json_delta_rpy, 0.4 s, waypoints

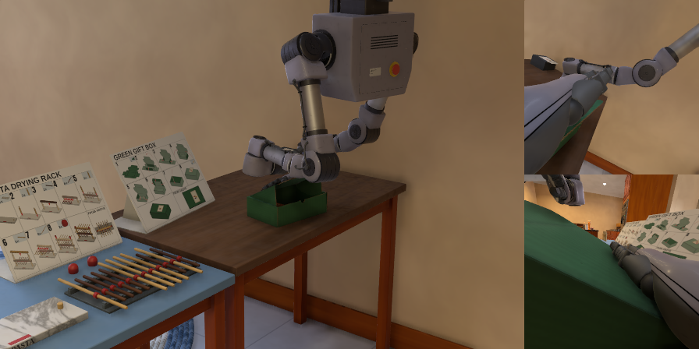R 360 -19 849, -46 49 -74, 32 87 38, 29, tips 56 104 74, 30 143 97, 5 154 102, -20 144 98, -44 122 86. L 174 43 1027, -62 -70 -35, -68 70 -20, 28, tips 55 -104 74, 30 -143 97, 5 -151 105, -20 -145 97, -44 -122 85. Base. Camera -1565 1703 1707, 74 -61 -28, -64 -77 0

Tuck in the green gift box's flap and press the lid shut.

{"right": {"position": {"x": -2.2, "y": 0.3, "z": -0.6}, "rotation": {"roll": -0.1, "pitch": 1.0, "yaw": 0.2}, "grip": 0.30, "thumb": {"thumb_x": 0.0, "thumb_y": 0.2, "thumb_z": 0.1}, "index": {"index_x": -0.5, "index_y": -0.4, "index_z": 0.6}, "middle": {"middle_x": 0.0, "middle_y": -0.9, "middle_z": 0.0}, "ring": {"ring_x": 0.0, "ring_y": -1.0, "ring_z": 1.0}, "little": {"little_x": -0.3, "little_y": 0.1, "little_z": 0.2}}, "left": {"position": {"x": -19.8, "y": -7.2, "z": -21.1}, "rotation": {"roll": 0.2, "pitch": -0.3, "yaw": -0.6}, "thumb": {"thumb_x": 1.1, "thumb_y": -0.1, "thumb_z": 0.8}, "index": {"index_x": 0.4, "index_y": 0.0, "index_z": 0.0}, "middle": {"middle_x": 0.0, "middle_y": -3.5, "middle_z": -3.9}, "little": {"little_x": -0.2, "little_y": 0.0, "little_z": 0.0}}, "base": {"forward": -0.2, "left": -0.1, "turn_left": 0.0}}
